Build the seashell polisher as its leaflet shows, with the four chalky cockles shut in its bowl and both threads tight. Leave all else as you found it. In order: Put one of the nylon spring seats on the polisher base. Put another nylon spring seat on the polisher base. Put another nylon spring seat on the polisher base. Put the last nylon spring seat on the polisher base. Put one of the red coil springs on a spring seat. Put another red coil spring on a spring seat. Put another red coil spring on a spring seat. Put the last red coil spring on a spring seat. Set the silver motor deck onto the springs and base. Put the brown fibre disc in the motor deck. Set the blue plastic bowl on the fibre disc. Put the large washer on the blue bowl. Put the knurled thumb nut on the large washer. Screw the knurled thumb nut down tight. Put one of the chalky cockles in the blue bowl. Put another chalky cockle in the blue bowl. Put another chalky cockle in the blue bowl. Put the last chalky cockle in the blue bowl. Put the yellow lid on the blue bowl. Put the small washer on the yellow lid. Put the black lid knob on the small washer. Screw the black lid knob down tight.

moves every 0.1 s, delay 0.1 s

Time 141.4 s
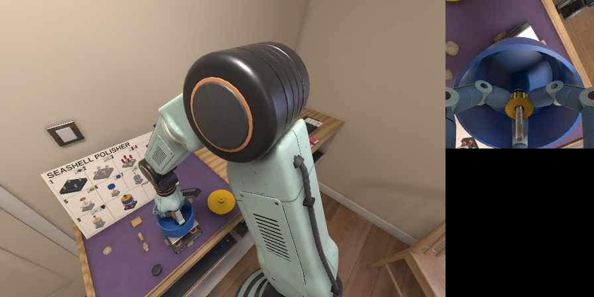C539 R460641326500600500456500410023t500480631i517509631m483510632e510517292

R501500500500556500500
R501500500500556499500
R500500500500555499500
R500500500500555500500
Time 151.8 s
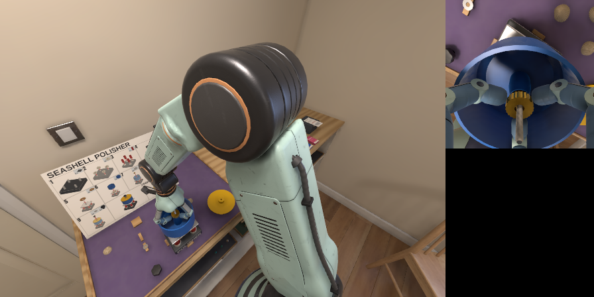C539 R460642326500600500562500579031t500476632i520511632m480511632e510518292

R500500500499445500500
R500500500499444500500
R500500500500445500500
R500500500500444501500
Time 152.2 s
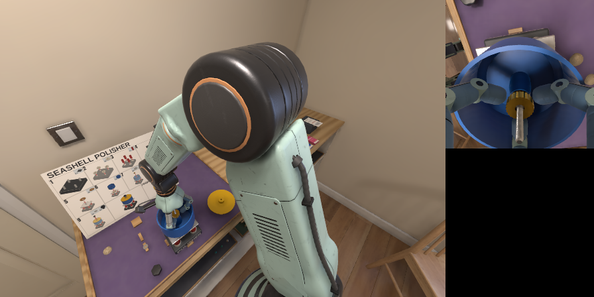C539 R460641326500600500484500599032t500476633i521512633m479512633e510518292

R500500500499444500500
R500500500499445500500
R500500500500445500500
R500500500500445501500
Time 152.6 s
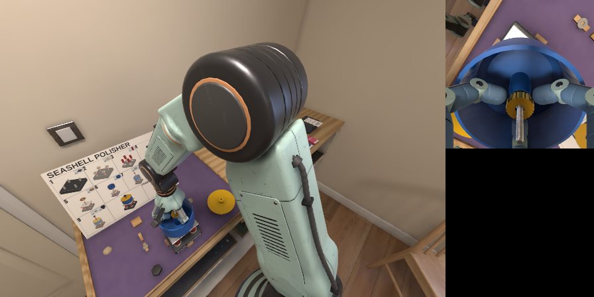C539 R460642326500600500416500554032t500476633i521512633m479512633e510518292

R500500500499444500500
R500500500499445500500
R500500500500445500500
R500500500500444501500
